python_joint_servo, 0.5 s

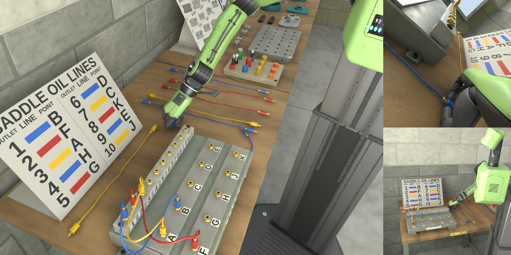R joints -45 56 91 -11 43, 255 -498 -5, 3 -25 -97, 100 8 1, 4, tips 17 33 105, 18 61 106, 6 43 68, -10 41 61. Torso joints 868. Base. Camera 822 110 706, -56 -51 -65, -69 72 3
arm.servo_j([-0.790, 0.984, 1.587, -0.194, 0.757])
arm.gripper.move(0.004)
arm.move_thumb(0.017, 0.033, 0.105)
arm.move_index(0.018, 0.061, 0.106)
arm.move_middle(0.006, 0.043, 0.068)
arm.move_ring(-0.010, 0.041, 0.061)
torso.move(0.868)
base.move(0.000, 0.000, 0.000)

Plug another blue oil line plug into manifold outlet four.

arm.servo_j([-0.800, 0.967, 1.488, 0.108, 0.248])
arm.move_index(0.018, 0.060, 0.108)
